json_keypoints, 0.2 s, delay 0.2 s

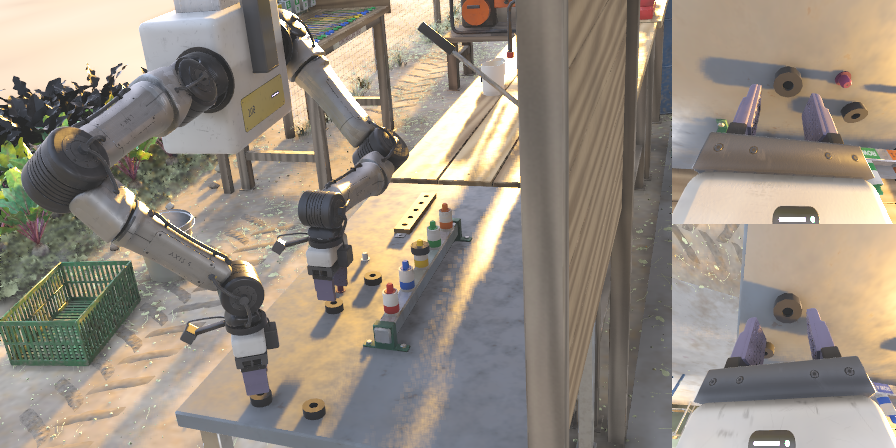R 246 -507 55, 0 0 -100, -45 89 0, 52. L 271 -189 56, 0 0 -100, 5 100 0, 52. Camera 855 -1532 837, -35 85 -40, 94 33 -12
{"right": {"points": [245.8, -507.3, 174.8, 262.5, -539.1, 54.8, 229.7, -474.9, 54.9]}, "left": {"points": [271.5, -189.7, 176.1, 272.9, -153.1, 56.2, 269.3, -225.4, 56.0]}}

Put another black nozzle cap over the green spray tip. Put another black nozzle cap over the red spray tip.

{"right": {"points": [245.5, -505.1, 168.8, 262.2, -536.9, 48.8, 229.4, -472.7, 48.9]}, "left": {"points": [268.4, -187.0, 169.2, 269.7, -150.5, 49.3, 266.0, -222.7, 49.1]}}
